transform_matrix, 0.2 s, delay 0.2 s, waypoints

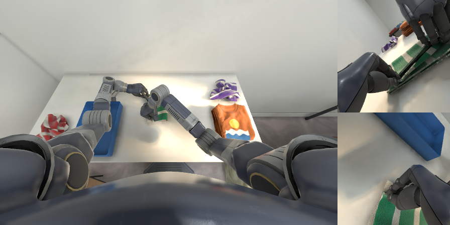R 395 107 34, 1 -21 -98, 0 98 -21, 0, tips 15 40 124, 22 48 125, 6 52 126, -12 47 122, -28 49 110. L 551 157 29, 0 -50 -87, 0 87 -50, 0, tips 14 -47 124, 22 -52 126, 4 -50 127, -13 -47 122, -28 -49 109. Base. Head 0 62. Camera 99 1 666, 47 0 -88, 0 -100 0
right matrix: -1.000 -0.001 0.005 0.395 -0.002 0.977 -0.211 0.107 -0.005 -0.211 -0.977 0.034; gripper: 0.000; thumb: 0.015 0.040 0.124; index: 0.022 0.048 0.125; middle: 0.006 0.052 0.126; ring: -0.012 0.047 0.122; little: -0.028 0.049 0.110
left matrix: -1.000 0.002 0.001 0.551 0.001 0.866 -0.500 0.157 -0.002 -0.500 -0.866 0.029; gripper: 0.000; thumb: 0.014 -0.047 0.124; index: 0.022 -0.052 0.126; middle: 0.004 -0.050 0.127; ring: -0.013 -0.047 0.122; little: -0.028 -0.049 0.109
base: 0.000 0.000 0.000
head: -0.001 1.081

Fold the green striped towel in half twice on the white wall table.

right matrix: -1.000 -0.002 0.004 0.395 -0.002 0.975 -0.224 0.107 -0.003 -0.224 -0.975 0.036; thumb: 0.020 0.076 0.104; index: 0.019 0.027 0.114; middle: 0.005 0.038 0.119; ring: -0.012 0.046 0.122
left matrix: -1.000 0.002 0.002 0.552 0.001 0.871 -0.491 0.155 -0.003 -0.491 -0.871 0.032; thumb: 0.020 -0.084 0.103; index: 0.019 -0.028 0.115; middle: 0.006 -0.036 0.120
